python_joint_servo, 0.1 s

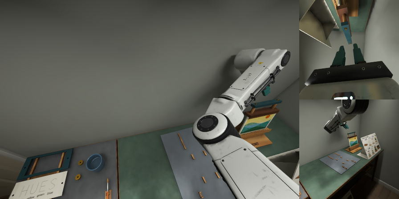R joints -8 59 54 78 102 77 -163, 924 -346 354, -3 -72 -69, 94 22 -27, 28. Torso joints 600. Base. Camera 522 196 721, 68 0 -73, 1 -100 0
arm.servo_j([-0.137, 1.036, 0.938, 1.365, 1.779, 1.343, -2.850])
arm.gripper.move(0.028)
torso.move(0.600)
base.move(0.000, 0.000, 0.000)

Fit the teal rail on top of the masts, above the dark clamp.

arm.servo_j([-0.172, 1.047, 0.928, 1.400, 1.756, 1.381, -2.860])
